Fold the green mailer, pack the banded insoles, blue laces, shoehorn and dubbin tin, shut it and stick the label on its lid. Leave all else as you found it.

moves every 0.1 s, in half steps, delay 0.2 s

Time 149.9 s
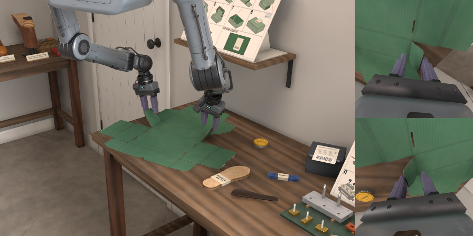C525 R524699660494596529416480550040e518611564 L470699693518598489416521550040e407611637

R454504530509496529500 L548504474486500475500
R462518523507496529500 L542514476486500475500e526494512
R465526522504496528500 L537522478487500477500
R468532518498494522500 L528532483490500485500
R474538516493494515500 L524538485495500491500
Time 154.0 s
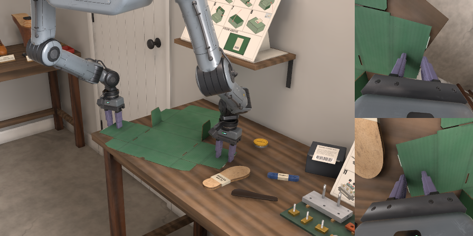C525 R540714620495600503414494552041e524609549 L427714688505600497414506551040e381612628

R493482505494500489500 L507482497507500512500
R492480507493500488500 L509482495507502512500
R490482508493500488500 L511482494509502512500
R489484506493500488500 L512482491509500512500
R488482509493500488500 L514484491506500511500
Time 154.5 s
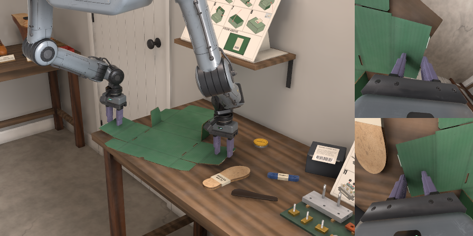C525 R539709620507600496415508552041e524608548 L428709688493600504415492552041e377611628

R486482509493500488500 L514484491506500511500
R485484510493498488500 L516484492507502512500
R483486511492498490500 L515486490507502512500
R483488511494500489500 L515488490508500510500
R485490510496500491500 L514492491505500509500
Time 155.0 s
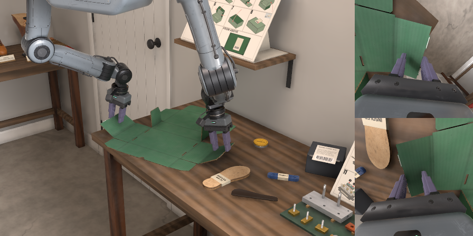C525 R537705622520597487417524550041e526608550 L430705686480597512417477550041e374610634

R496506501504500505500 L504504499496502495500
R507520495513500523500 L493520505488500479500
R512530491518498532500e481504479 L485530506482500468500
R514532491522498535500e488502485 L483534506478502463500
R515532490522500537500 L484534508478500463500
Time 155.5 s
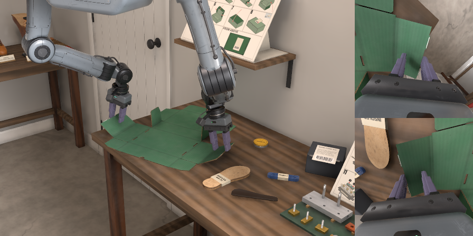C525 R538706621515599491416517551041e525608550 L429706687485598509416483551041e375610633

R514530491522500535500 L484530508479500467500
R509518495514500520500 L491518505488500479500
R504504499505500507500
hold
L500500500500500500500
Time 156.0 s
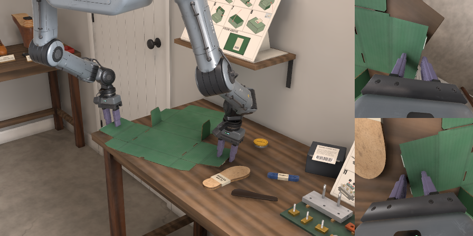C525 R541713619488599507415486551040e524609549 L426713689512599493415514551040e384612627

hold
R498500501
R489500506 L507500495
R483498511 L515498490
R485482510 L514488491
R488464507 L512472493
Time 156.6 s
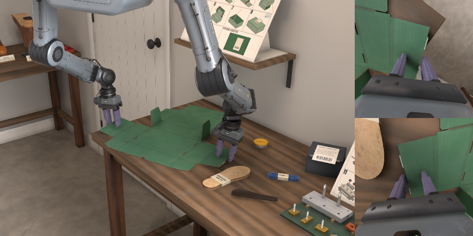C525 R539713620489599507415487551041e523609549 L427713688512599493415514551040e384612626

R483452511501500502500 L519452489
R477444513 L526436484
R468436518 L533430479
R458430524 L540428474
R447432530501500504500 L550432468499500496500
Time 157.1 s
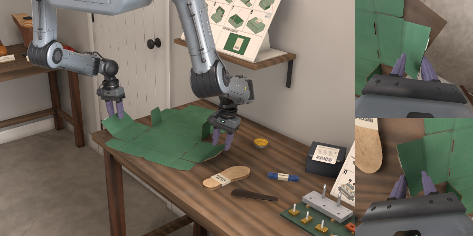C525 R535699623489599507415487551041e518610546 L432699685511599493415513551040e386612618

R441436537504500505500 L559438463496500495500
R438448538505500507500 L562446462495500493500
R439458538505500507500 L561458462495500493500
R447472530503500507500 L551472466495500493500
R465486520502500506500 L535486478
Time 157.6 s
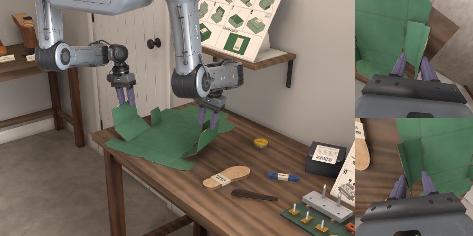C525 R520683632485598510416482551041e505612552 L447683676515598491416518551040e396611607

R511508494501500502500 L489508506
R552528468499500498500 L446530533501500502500
R567544458499500496500 L434544540501500504500
R562550460497500497500 L438550538503500503500
R554552467496500495500 L444552534504500505500
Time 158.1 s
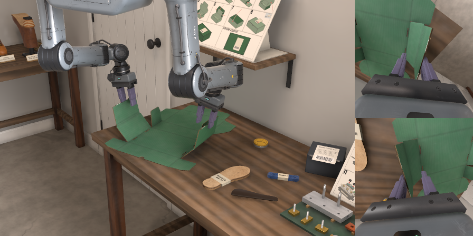C525 R525687629485598510416482551040e508612550 L442687679516598490416518551040e396612609

R546546470497500493500 L449546528505500507500
R533522458 L447522511
R514500441 L443500485501500502500
R481492422499500498500 L441492445501500502500
R447494411497500497500 L444496412501500504500
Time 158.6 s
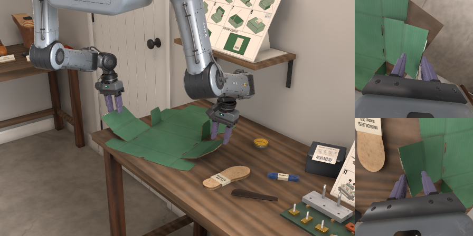C525 R535695618488599507415486551040e516609541 L427695683512599493415514551040e387612612

R419508411 L457508390
R408524430 L480522390
R419544477499500498500 L520544418503500501500
R434560523499500496500 L550560451503500503500
R454558543 L554558478503500503500
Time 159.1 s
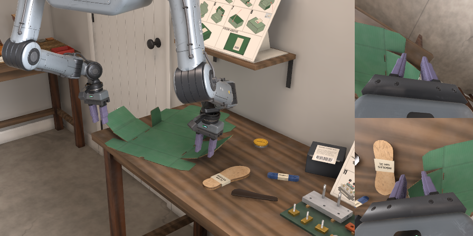C525 R515700599490599505415489552040e509603521 L420700657510599494415512552040e370605596

R470548533499500496500 L541548485501500504500
R483534517498500494500 L524534489501500504500
R493520511 L515520499503500503500
R498510505499500498500 L507510502
hold
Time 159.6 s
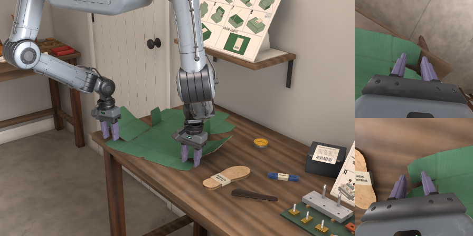C525 R508712606494600504415493552040e510606530 L429712653506600496415507552040e370607604

hold
R500498500
R500500500 L500502500
R498508501 L498510501
R494516502 L500516500
R489512506 L506512498
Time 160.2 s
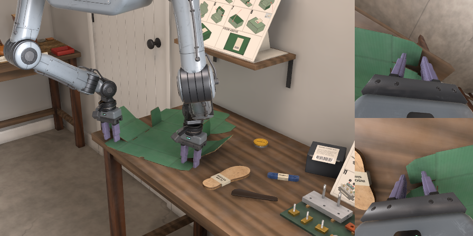C525 R508713606494600504415493552040e510607531 L430713653506600496415507552040e371608605

R488502509 L511504494
R492498507 L511498494
R499494503500500500500 L509494496
R496486501499500498500 L507486497501500502500
R494480502496500495500 L506480498502500506500
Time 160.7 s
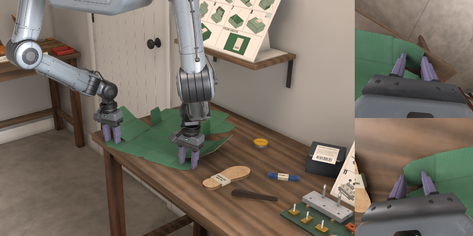C525 R506714607495600503415494552041e510607532 L431714653505600497415506552040e371608606

R493478505495500493500 L507478495505500507500
R492478507497500493500 L509478495505500507500
R491480505497500493500 L511480494504500505500
R489482506496498495500 L511482496504500505500
R491486505497498497500 L509486495502500506500
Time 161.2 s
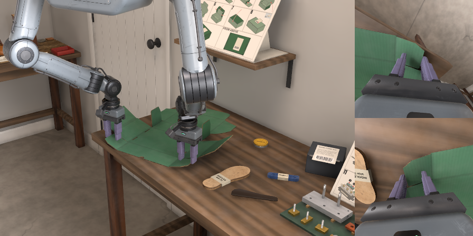C525 R505708608502600499415502552041e512607532 L432709652498600501414498552040e368607608

R493494505499500498500
R500508500504500505500 L502508499497500493500
R507522495509500514500 L495520504493502486500
R510530492511500519500 L489530506489500481500
R512528491512500521500 L488530507486500480500
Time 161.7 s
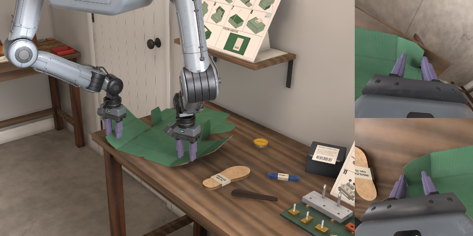C525 R505709608500600500415500552041e511607531 L431709653500600500415500552040e369607607

R511516494509500514500 L491518504491500486500
R505506496504500505500 L496504501
hold
L498500501
hold
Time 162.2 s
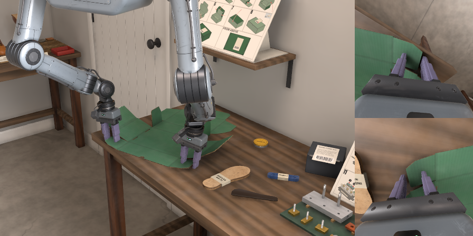C525 R507713607490599506415488551040e508607530 L430713653510599494415512552040e373608603

hold
R491498505 L507498495
R485496510500502500500 L512496493500502500500
R486488509501502502500 L511488494499502498500
R490476508501500504500 L509478495499500496500
R485462510504500505500 L517464489498500494500
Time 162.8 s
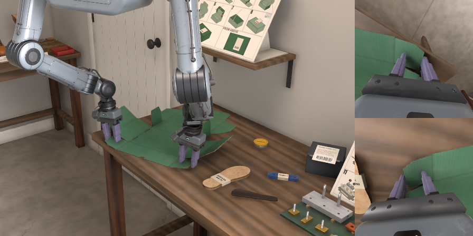C525 R505712608490599506416488552041e507607530 L431712653510599493416512552040e373608602

R475454514505500507500e487496488 L526454484495500493500
R462454523505498507500 L538452475495500491500
R449458530505498509500 L550458468495500491500
R442470534507500512500 L557470464493500488500
R441482537510500515500 L561480462490500485500
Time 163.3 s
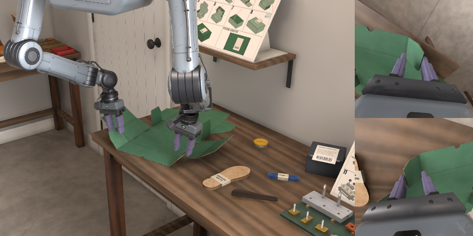C525 R498700612485598509416482551040e503606528 L438700648515598490416518551040e375606595

R448494532514500520500 L554494467486500480500
R455506528516500526500 L546506474484500474500
R462516523514500525500 L538516477486500475500e552504497
R465524522512500521500 L535524478488500479500e524510519
R471534519509500514500 L527534481491500486500e505512530
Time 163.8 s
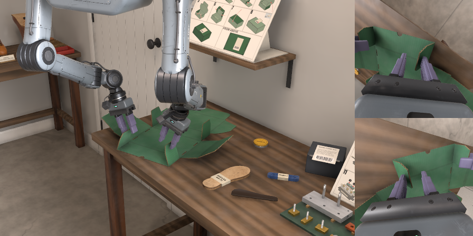C525 R484700620466592521422461548040e495608533 L452700640534592479422540548040e389606590

R480540514505500507500 L520540486e499512530
R486538507 L512538491499500498500
R493534503 L507534495
R496524501 L501526497
R500516500 L502516499
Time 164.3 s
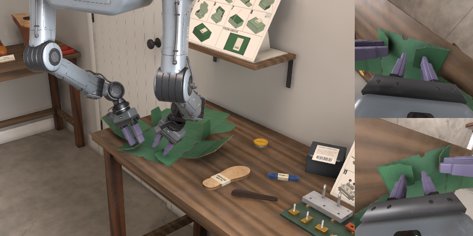C525 R479709624460588525425453546040e495610540 L457709636540588475425547546039e390608597

R500508500 L500506500
R501496497 L498496501
R509476495497500497500 L491476505501500504500
R519458489494500489500 L483458511505500509500
R535452478492500484500 L467452521509500514500
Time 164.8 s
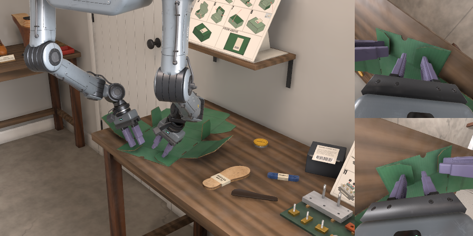C525 R480707624461589523424455547040e495610538 L457707637538589476424545546040e390608595

R548456469489500483500 L451456529511500519500
R554466467489500481500 L444466534511500519500
R551474472489500481540 L450474532513506518540
R536468493486500480540 L465474522519530516540
R517460517485500476540 L483470511525554514540
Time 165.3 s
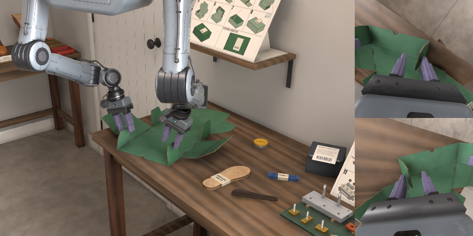C525 R492697616477596514418473550040e498607529 L444697644523596485419527552040e379606592

R495472543488500479540 L491478505521566511540
R478492555491500486534 L494490500517568511536
R466502562492500490500 L498498501514570510500
R456508564495500491500 L496502501512572508500
R453518558495500493500 L497504499509572507500
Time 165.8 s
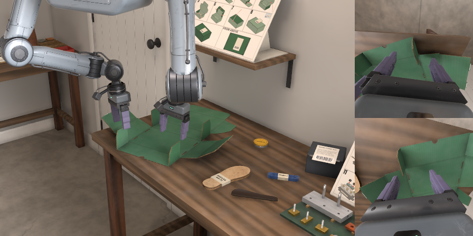C525 R490691627493600504415492552084e503610540 L442692646506600496462506592094e362606613

R459530550495500493500 L499504498507572506500
R465544539497500493500 L500510500504574505500
R475556531498500494500 L500522500501574502500
R487558518 L504550499500564500500
R496554508 L502574499500550500500
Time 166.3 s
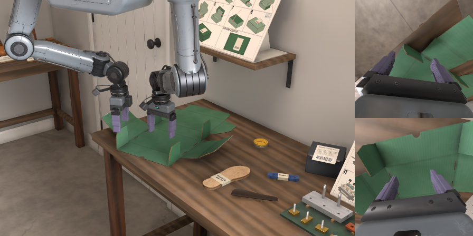C525 R480700639500600500415500552084e506613557 L441694646500600500524500597094e361606628

R502548499 L501574502500528500500
R502540499 L500558500
R497522499 L500532500
R498506501
hold
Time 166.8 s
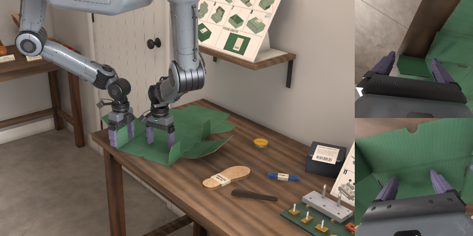C525 R479713640500600500415500552084e504613567 L441711646500600500553500585094e367607642

hold
R500508500 L501500497
R502518499 L504500499
R500516500 L507494506
R501516497 L507486514
L507472514
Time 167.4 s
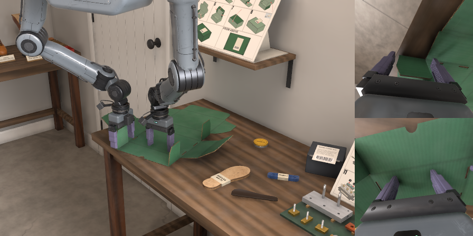C525 R479714641500600500415500552084e504612568 L442711645500600500552500585094e368607642

L507464512
L508460516
L511458524
R501518497 L516462530
L522466535
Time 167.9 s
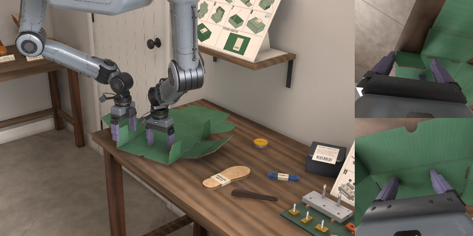C525 R479714641500600500415500553084e504613568 L444702649500600500553500585094e367607640

L526468541
L528474547
L531484548
L532492550
L529500549503498497500
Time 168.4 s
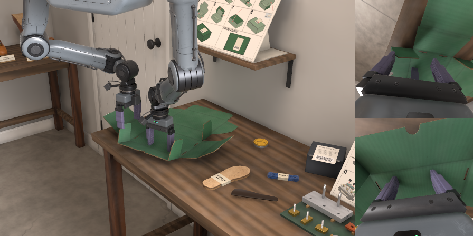C525 R479714641500600500415500553084e504613568 L449694657499600498553502585094e374610637

L528508545
L524516542
L520520535
L512524526
L507524519
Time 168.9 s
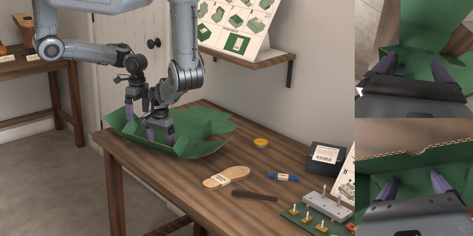C525 R479714641500600500415500553084e504613568 L457693669499600498552502585094e384610642

L502526512
L500526504
L497524499
R500510494 L493524494
R500474494
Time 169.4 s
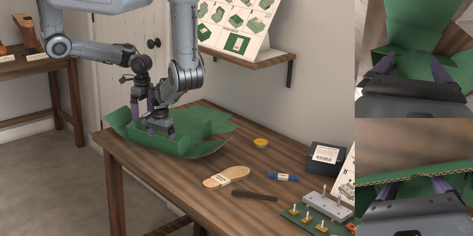C525 R479714641500600500415500553084e503613568 L460695675499600498552502586093e387610646

R500430494e515500467
R500390494
R499380492
R492416484
R484468470
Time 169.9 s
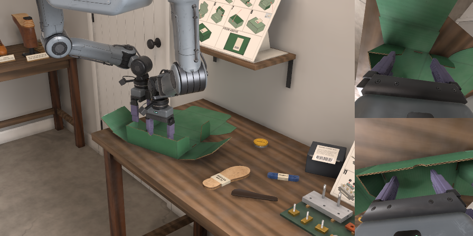C525 R479697641500600500415500553084e505613558 L460697674499600498552502586093e387610646

R484508470
R488530479
R495538491
R499534496
R499520498
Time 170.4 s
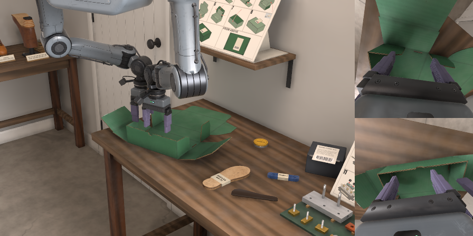C525 R476693635500600500415500552084e506612555 L460697674499600498552502586093e387610647

hold
hold
L493488492502504499500
L494468496502508499500
L512474521
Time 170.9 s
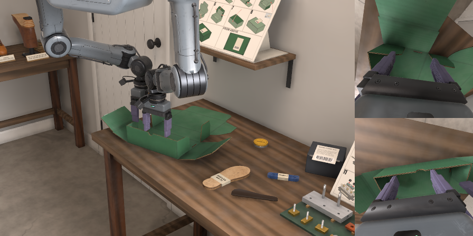C525 R476695635498600500414498552084e505612554 L460697675499600499552501585093e386610646

L536488557
L554502580
L558516585
L542554561
L520588531
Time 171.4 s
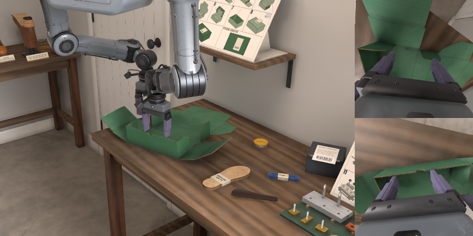C525 R476696635498600500414498552084e505612554 L468693686500600499555501584094e399607656

L502588510
L499566503
L498536501
L497512499
hold
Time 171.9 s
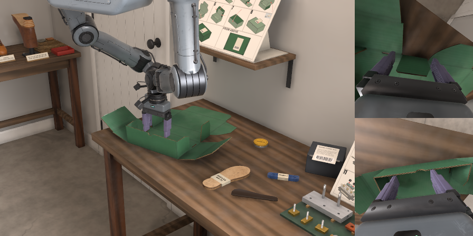C525 R476696635498600500414498552084e505612554 L472712693500600499555501584094e411602661

hold
hold
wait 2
L496500501
hold
hold
